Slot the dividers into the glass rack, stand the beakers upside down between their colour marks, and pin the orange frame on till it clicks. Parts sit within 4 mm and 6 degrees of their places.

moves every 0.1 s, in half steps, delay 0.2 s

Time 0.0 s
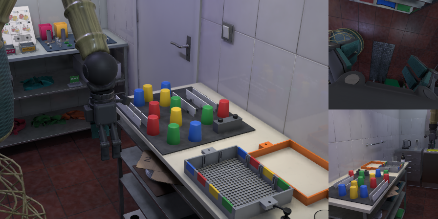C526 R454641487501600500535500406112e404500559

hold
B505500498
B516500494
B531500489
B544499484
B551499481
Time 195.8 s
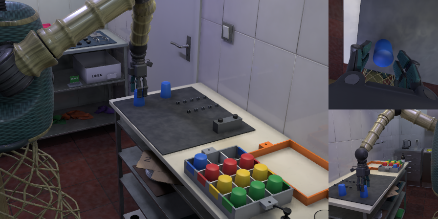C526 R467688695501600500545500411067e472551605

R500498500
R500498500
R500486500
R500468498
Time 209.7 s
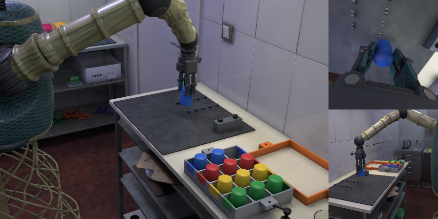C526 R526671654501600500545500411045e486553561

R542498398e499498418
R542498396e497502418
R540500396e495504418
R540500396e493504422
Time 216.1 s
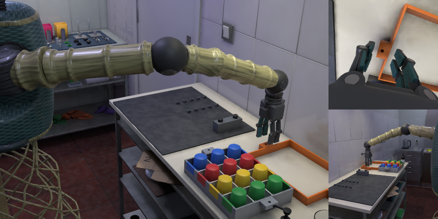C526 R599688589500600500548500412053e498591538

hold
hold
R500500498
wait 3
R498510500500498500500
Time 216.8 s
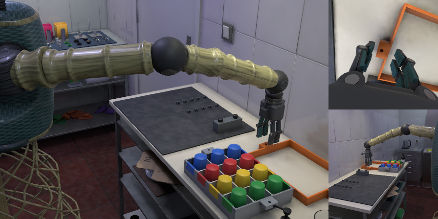C526 R599688589500600500548500412053e498591538

R498522500
R500528500
R502526500
R500520500
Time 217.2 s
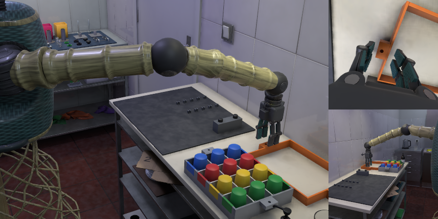C526 R599693588500600500549500413053e498594538

R498514502
hold
hold
R500498500500500500460
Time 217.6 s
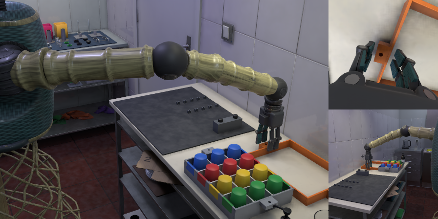C526 R599696588500600500549500413053e498596539

R498498500500500500460
R498500502500500500460
R500498502500500500461
R500496500
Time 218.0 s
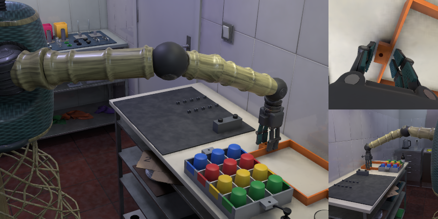C526 R599696588500600500549500413035e498596539

R500484500
R498468500
R496442500
R492420498496500498500e487450481
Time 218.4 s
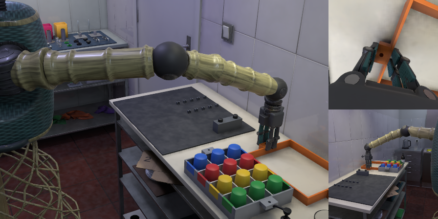C526 R599693588499600501549501413035e498594538

R478404493
R459404486
R437416479
R419434471498502500500e459422420
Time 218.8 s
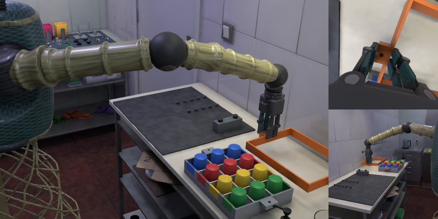C526 R594675587500600500548500412035e494580531

R404458466
R398478464
R394492464e453454420
R394498464498502502500e453464422
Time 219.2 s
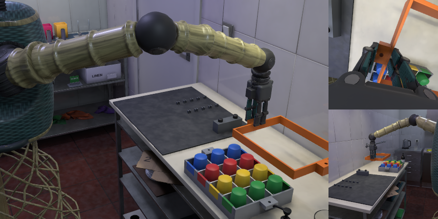C526 R577665581501600500547500412035e485564513

R396500462e453468428
R402500464498502500500e455472434
R415508472
R429516477
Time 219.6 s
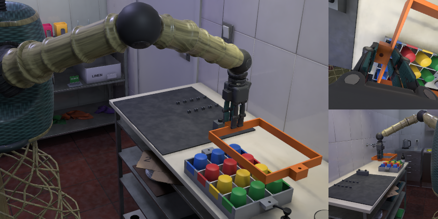C526 R555665573501600500546500411035e474557496

R447528482
R463534488
R480530493
R492520498
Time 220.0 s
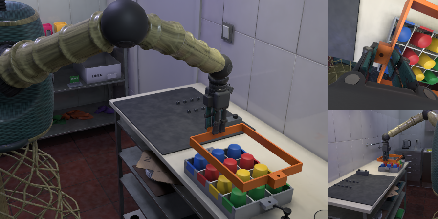C526 R540671568500600501546500411035e470556489

R496510500
R498502502
Re502504500
hold
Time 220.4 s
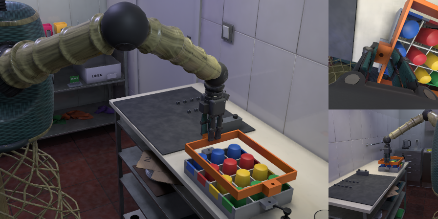C526 R539674568500600501546500411035e470557489

hold
hold
hold
hold
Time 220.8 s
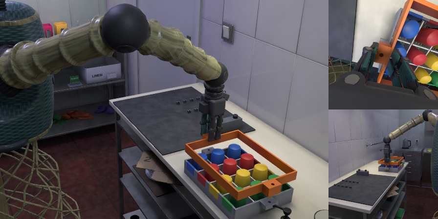C526 R539674568500600501546500411035e470558488

R500496502
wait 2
R498498502
hold
R498508502
R498526500
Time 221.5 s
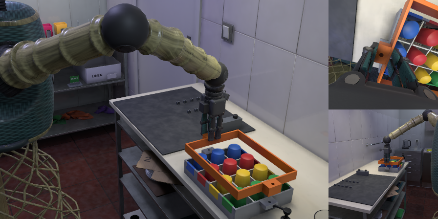C526 R539674568500600501546500411035e470558489

R498534500
R500532500
R500522500
R498512502
